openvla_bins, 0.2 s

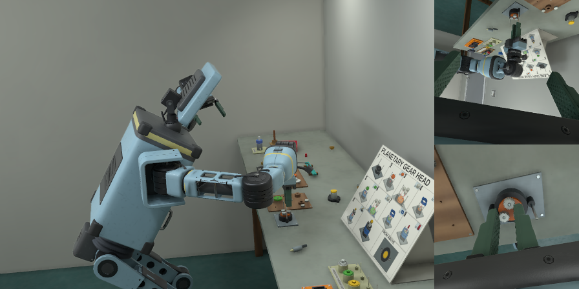R 271 220 1882, 9 95 30, 5 30 -95, 19. L -24 -114 2107, 49 74 -46, 85 -32 41, 110. Base. Camera 1645, -8 -95 -29

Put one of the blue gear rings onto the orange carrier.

120 109 146 130 118 116 44 128 128 128 128 128 128 255 128 128 128
